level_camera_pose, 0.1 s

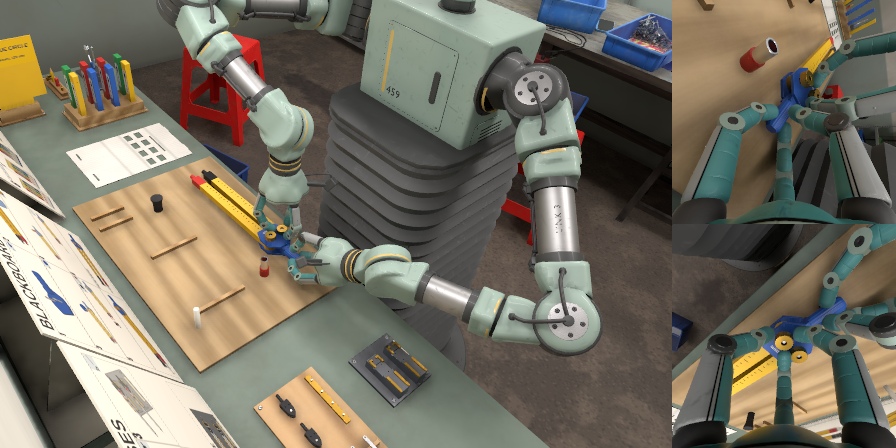R -37 735 799, 0 100 0, -44 0 -90, 26, tips 0 -21 147, 18 11 146, -18 11 146. L -1 756 740, -64 50 58, -36 -87 34, 15, tips 0 15 147, 14 -8 147, -13 -7 147. Base. Camera 1586, 7 67 74, 100 -10 0
R491684450500600500456500410026t500500500i500500500m500500500 L500689435436550558464413534015t500500500i500500500m500500500 B500500500

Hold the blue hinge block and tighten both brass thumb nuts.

Rt500501500i499500500 L500690435436550558463414534029i460502473m542498472
